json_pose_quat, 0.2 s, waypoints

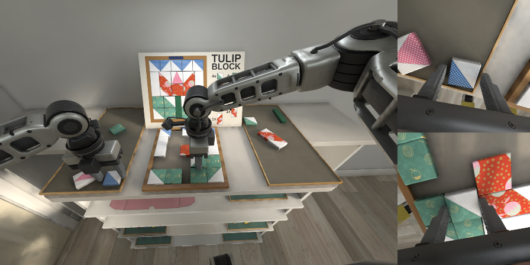R 403 -66 33, 0 0 -100, 99 -14 0, 48. L 395 199 29, 0 0 -100, -5 -100 0, 56. Base. Head -11 42. Camera 122 -15 409, 73 -14 -67, -18 -98 0
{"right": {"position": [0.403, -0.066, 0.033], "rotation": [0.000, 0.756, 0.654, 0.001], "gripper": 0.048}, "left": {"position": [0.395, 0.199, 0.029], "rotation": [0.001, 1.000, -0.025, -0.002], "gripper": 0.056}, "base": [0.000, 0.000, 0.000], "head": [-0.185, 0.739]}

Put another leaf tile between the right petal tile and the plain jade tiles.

{"right": {"rotation": [0.000, 0.757, 0.654, 0.001], "gripper": 0.061}, "left": {"gripper": 0.031}, "head": [-0.183, 0.739]}
